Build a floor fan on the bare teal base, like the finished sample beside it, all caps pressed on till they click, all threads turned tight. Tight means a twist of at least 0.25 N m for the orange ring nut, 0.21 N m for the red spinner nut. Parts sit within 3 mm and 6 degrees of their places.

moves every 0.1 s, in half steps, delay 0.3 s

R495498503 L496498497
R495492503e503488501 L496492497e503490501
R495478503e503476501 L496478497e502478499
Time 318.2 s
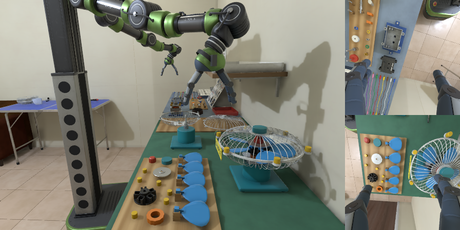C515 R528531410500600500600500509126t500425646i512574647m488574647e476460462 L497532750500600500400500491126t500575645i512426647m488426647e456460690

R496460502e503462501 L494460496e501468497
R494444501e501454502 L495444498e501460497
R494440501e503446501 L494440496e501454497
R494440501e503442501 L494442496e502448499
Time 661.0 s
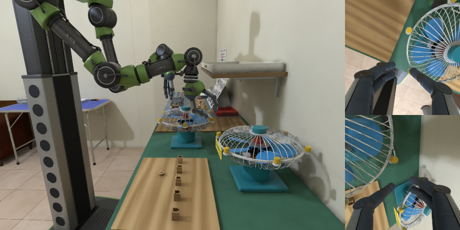C515 R540554464557581487582444509030t500476646i512523647m488523646e437512467 L495547525500600500524500403030t500524646i512477647m488477647e418532566

R501486517448434518500 L473520488500506500500
R501490514454438517500 L478520491
R501500514461446519500 L484520494500504500500
R499510510471458514500 L490518496
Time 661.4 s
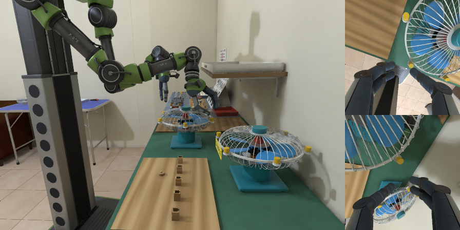C515 R541551467556581485572461557030t500476646i512523647m488523646e438511473 L489550522500600500518500402030t500524646i512477647m488477647e413533567

R499516507479470511500 L494514497
R497514503487484505500 L496508499
hold
hold
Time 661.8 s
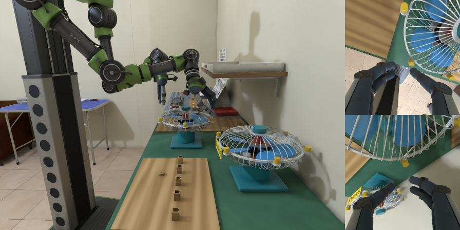C515 R541552469553583483555481581030t500476646i512523647m488523646e437511476 L487553521500600500517500401030t500524646i512477647m488477647e411533568

hold
R497514497 L499514499
R497528494 L499528499
R495536493 L499536499
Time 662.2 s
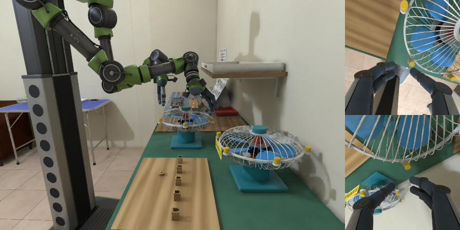C515 R541554470552583483553484583030t500476646i512523647m488523646e437511476 L487554521500600500517500401030t500524646i512477647m488477647e411533568

R496534496 L499534499
R496530499 L499532499
R497526500 L497528500
R497524500 L497526500
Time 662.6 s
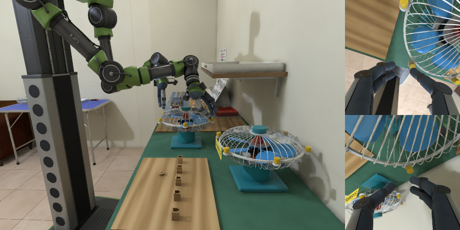C515 R541559469553583483553484583030t500476646i512523647m488523646e436512476 L487559521500600500517500401030t500524646i512477647m488477647e409533569

R496530499 L499528501
R496538499 L499534501
R496544499i500501502 L499540504t500502501
L499540504t500504502
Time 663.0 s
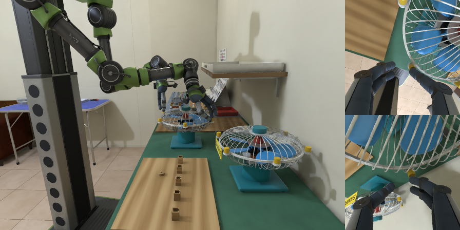C515 R541561469554582483553482583030t500476646i512522645m488523646e436511475 L487562521501600499517499401028t500522644i512477647m488477647e408533569

Ri500501504 Lt500505503
Lt500506504
Lt500507505
R494540500i500501505 Lt500508506
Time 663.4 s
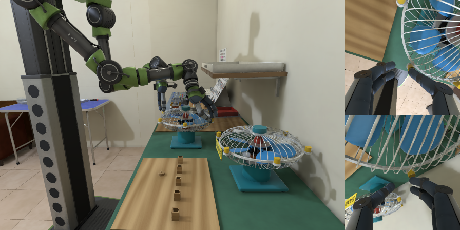C515 R541561469556582484553480583030t500476646i512522644m488523646e436511475 L487562520502600497517496401026t500520642i512477647m488477647e408533569

R494538500 L499534507
R496530499i500502506 L499518507t500509506
R496518499i500503506 L499500507t500510505
R496502499 L502480504t500510504
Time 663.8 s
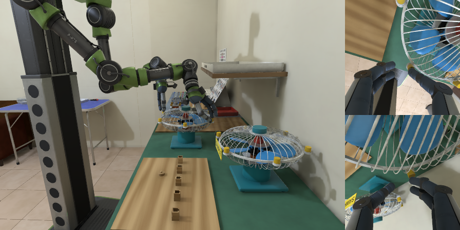C515 R541561469556582484553480582030t500476646i512522645m488523646e436512475 L487562520502600496517496401027t500521644i512477647m488477647e408533569

R497488500i500504504 L504464501506504500500t500508503
R496474499496498504500 L515450498502516491500t500502500
R493462499496496504500 L525448499499528483500t500495498
R482450502495490506500i500500498 L541454500498544473500t500494497
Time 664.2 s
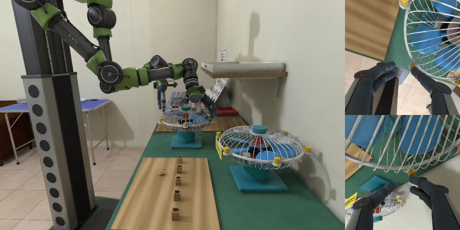C515 R541560469553583484553482583030t500476646i512522649m488523646e436512475 L488559521501600499516499401036t500530649i512477647m488477647e409534569

R472450504492484509500i500498497 L552464502497558465500
R462454506488476513500i500498497 L564476502501568457500
R455460507485468516500 L571484500504572455500
R444466508481460521500 L574490500511572453500
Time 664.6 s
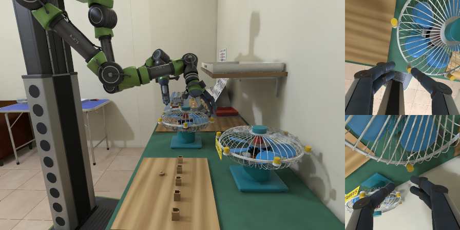C515 R539553469551584484549486586030t500476646i512524648m488523646e435513475 L495551521514599496493497400031t500525646i512477647m488477647e414533567

R438470508480456522500 L573492497514572453500
R432474508481452523500 L571496497522572452500
R431478510483450525500 L569496496525570452500
R431484513483448525500 L566498496532568453500
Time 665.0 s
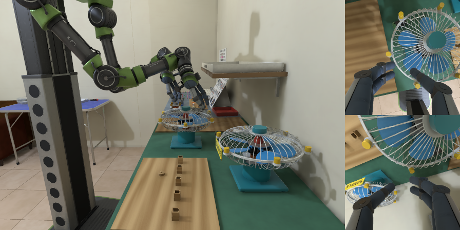C515 R530547471545588486530500595030t500476646i512523647m488523646e428517476 L508549521538592490452510413030t500524646i512477647m488477647e420532566

R433488511484448523500 L565500495535568456500
R434492513487448523500 L563504493541566459500
R433494514488448522500 L561504493545566460500
R433494514488446522500 L556504492551564463500
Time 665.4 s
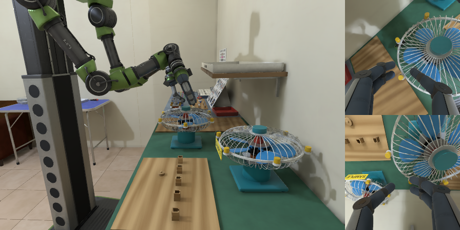C515 R518544473535593489498512599030t500476646i512523647m488523646e419523475 L521548521557581485428540443030t500524646i512477647m488477647e426531563

R431496516490446523500 L552504491554562468500
R433498517492446523500 L548502490558562472500
R434502518494446521500 L545502490560562476500
R434504518495444520500 L541500491563562482500
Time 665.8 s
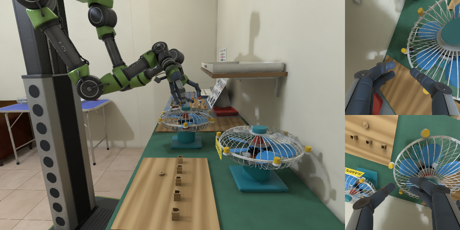C515 R506543475526596492465517592030t500476646i512523647m488523646e410527473 L532549520567572482426567489030t500524646i512477647m488477647e432529560

R436508520495444520500 L537498493565560489500
R436512520498444520500 L531498493566560493500
R436516520499446518500 L527496492566560499500
R440522518502448518500 L524498492565560503500
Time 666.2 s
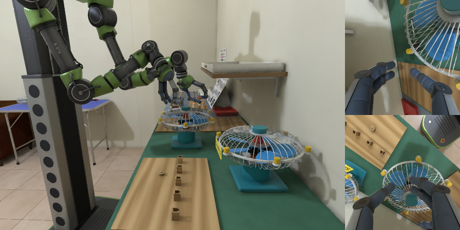C515 R495543478515599495434514574030t500476646i512523647m488523646e401530471 L540549518569570483440569541030t500524646i512477647m488477647e438526555

R446526518502454515500 L521498492563560506500
R455532513502460513500 L520504494558556508500
R462534511502468510500 L515510495550552508500
R473534508502478507500 L510518495539540508500
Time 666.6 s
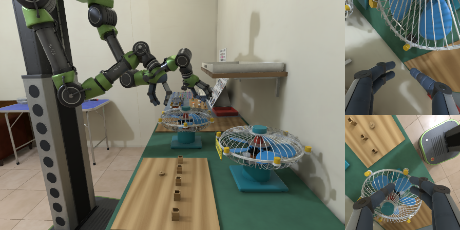C515 R484547482505600498413505550030t500476646i512523647m488523646e393532468 L545550517563577488463544582030t500524646i512477647m488477647e443523549

R483526506502488504500 L506520497526528507500
R492516503 L501516499514516505500
R496508502501498501500
hold
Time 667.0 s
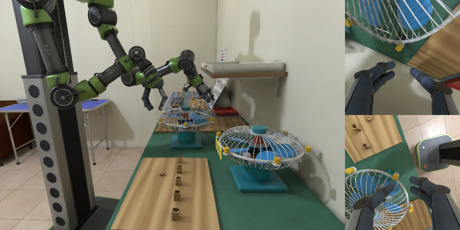C515 R479553483500600499407500536030t500476646i512523647m488523646e387533467 L547552516555583492485519597030t500524646i512477647m488477647e446521546

hold
hold
R497512500 L497512500
R499526499 L499526499
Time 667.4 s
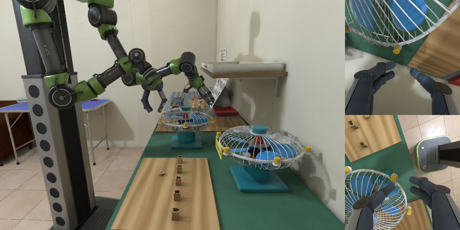C515 R479554483500600500406500535030t500476646i512523647m488523646e387533466 L547553516554584493488516598030t500524646i512477647m488477647e446521546

R499536499 L497536497
R499536499 L497534497
R497532500 L497532500
R497526500 L497526500
R499524501 L497524503
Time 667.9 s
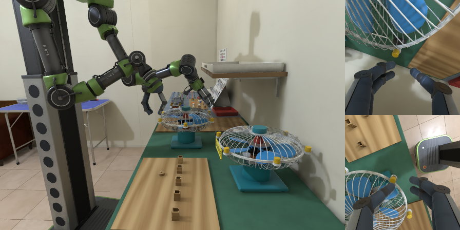C515 R479558483499600500406499535030t500476646i512523647m488523646e385533466 L547558516554584493488516598030t500524646i512477647m488477647e445521546

R496530502t500499500 L497530503500500500500
R496538502 L497536503
R496542502t500498501 L496540502i500501501
R496540502t500497502 L496540502
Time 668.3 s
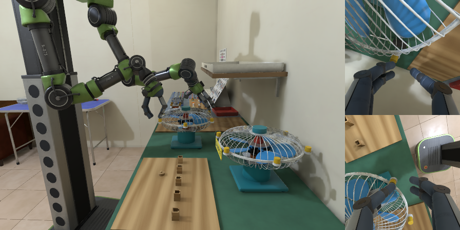C515 R479561483501600500406501535028t500477645i512523647m488523646e384533465 L547561516555583492488517598031t500524646i512476646m488477647e445521547

Rt500496503 Li500500503
Rt500496504 Li500500504
R496538502
Rt500495505 L496538504i500500505
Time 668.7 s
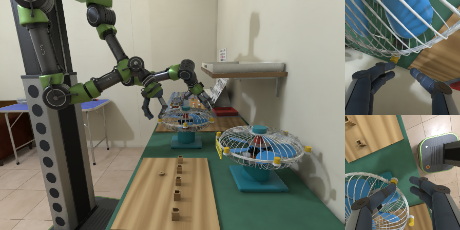C515 R479562483504600499406504535027t500478643i512523647m488523646e383533465 L547561516557582491488520597030t500524646i512477644m488477647e445521547

R496536502t500494505 L496536504
R496520502t500493505 L496522504i500499505
R496504502t500493505 L497502503
R497480500t500493505 L497480503
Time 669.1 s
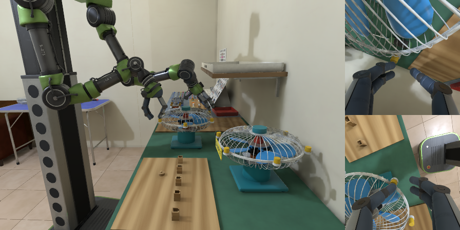C515 R479562483505600499407505535027t500479644i512523647m488523646e383533465 L547561516557582490488520597030t500524646i512477645m488477647e445522547

R498460496t500490503i500504499m500504500 L497458503507502504500t500503500i500497502m500496500
R501440482502504504500t500480501i500512500m500513501 L492438514509506505500t500512500i500487501m500488500
R496434466501510501500t500482497i500520500m500520500 L479430532510510509500t500519500i500481498m500481500
R493446439500520500500t500489497 L460444558515516519500i500484497
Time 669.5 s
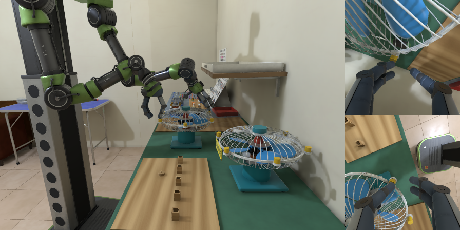C515 R479559483500600499406501535035t500471649i512523647m488523646e385533466 L547559516554584492488517598032t500525646i512475649m488476647e445522547

R496464412500528500500 L451464580518524528500i500491497
R501488387500534500500t500500499m500504500 L445488601520530535500
R503508370500538500500 L440510613520536540500
R503524364499540501500 L436524620519538545500
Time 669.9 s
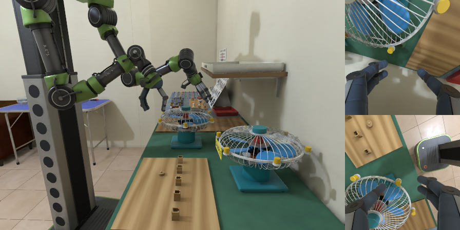C515 R479550474500600500410500544069t500456646i512542647m488541646e388533466 L542549525545589494496509599067t500543646i512458647m488459647e444523549

R500530367499542501500 L433532620517540543500
R498532378497538500500 L438532609514536540500
R499528395499532499500 L446530594511532535500
R498524419499524499500 L459522571508524527500
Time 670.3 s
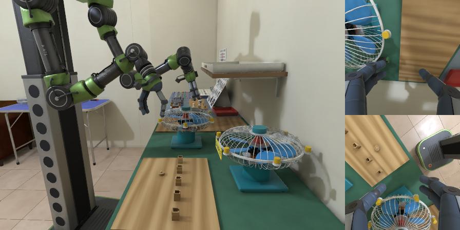C515 R480552451499600501423499564070t500456646i512543647m488543647e388533463 L531552545520598496517500599069t500544646i512457647m488458647e439526557

R501518443499518499500 L470516551505516518500
R499510469 L481510529502508510500
L491504513500504506500
R497500497
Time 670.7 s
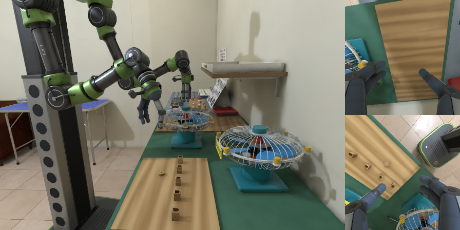C515 R480557435500600501435499576070t500456646i512543647m488543647e389532461 L522556559502600500533500594069t500544646i512457647m488458647e436528562

hold
hold
L499500499
hold
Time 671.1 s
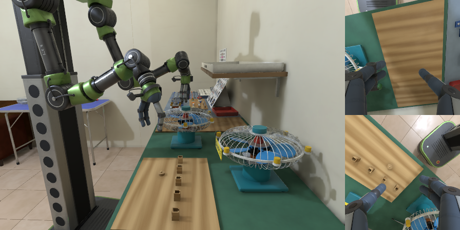C515 R480557433500600500436500577070t500456646i512543647m488543647e390532461 L521557560500600500535500594069t500544646i512457647m488458647e435528563

hold
hold
hold
hold
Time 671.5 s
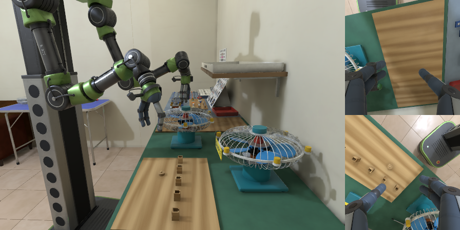C515 R480557433500600500436500577070t500456646i512543647m488543647e389532461 L521557560500600500535500594069t500544646i512457647m488458647e435528563

hold
hold
hold
hold
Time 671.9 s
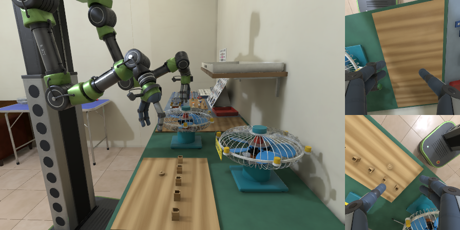C515 R480557433500600500436500577070t500456646i512543647m488543647e389532461 L521557560500600500535500594069t500544646i512457647m488458647e435528563

done
